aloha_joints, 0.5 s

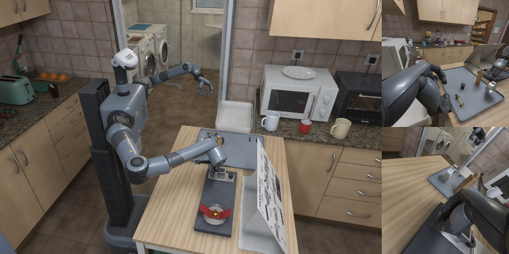R joints 55 72 -54 102 115 -67 -57, 540 -197 53, 0 -1 -100, -4 100 -1, 20, tips 17 29 123, 25 66 124, 6 66 125, -13 41 66. L joints -17 69 37 124 112 -65 20, 464 324 222, -1 -66 -75, -98 17 -13, 12, tips 17 -26 108, 26 -66 109, 6 -44 74, -13 -40 66. Torso joints 660. Base. Camera 551 -1178 1005, -10 82 -56, 99 12 0
[-0.300, 1.210, 0.652, 2.163, 1.947, -1.126, 0.352, 0.13, 0.017, -0.026, 0.108, 0.026, -0.066, 0.109, 0.006, -0.044, 0.074, -0.013, -0.040, 0.066, 0.959, 1.251, -0.936, 1.789, 2.012, -1.177, -1.002, 0.21, 0.017, 0.029, 0.123, 0.025, 0.066, 0.124, 0.006, 0.066, 0.125, -0.013, 0.041, 0.066, 0.660, 0.000, 0.000, 0.000]

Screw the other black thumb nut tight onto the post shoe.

[-0.300, 1.210, 0.644, 2.162, 1.944, -1.121, 0.349, 0.13, 0.017, -0.026, 0.108, 0.025, -0.066, 0.109, 0.006, -0.044, 0.075, -0.013, -0.040, 0.066, 0.924, 1.399, -1.006, 2.004, 1.792, -0.855, -0.470, 0.31, 0.017, 0.025, 0.124, 0.025, 0.072, 0.124, 0.006, 0.069, 0.124, -0.013, 0.041, 0.067, 0.662, 0.000, 0.000, 0.000]
